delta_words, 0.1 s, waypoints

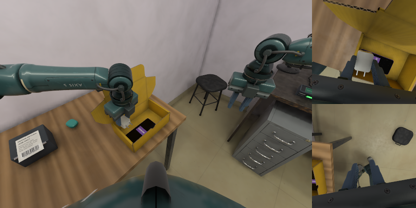R 298 330 330, 0 100 1, 91 0 -42, 28. L -130 389 316, -17 98 12, 59 0 81, 37. Base. Head 0 44. Camera 531, 0 70 72, 100 0 0

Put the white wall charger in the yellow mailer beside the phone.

R right 0 tipaway 0 L right 103 down 28 away 103 cw 7 close 10 B500500500 E497499
